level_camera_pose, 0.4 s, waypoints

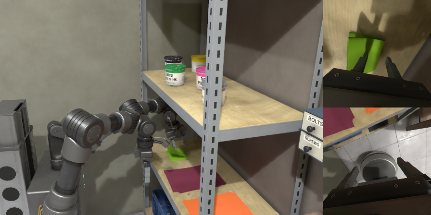R -66 676 1130, 0 100 0, 16 0 -99, 110. L 108 792 1603, 28 96 2, 92 -28 27, 50. Camera 1407, 0 33 95, 100 0 0
R484669532500600500516500401110 L527698651528596502592472527050

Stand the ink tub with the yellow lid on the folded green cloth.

R483669532 L527686651549587509584451524050
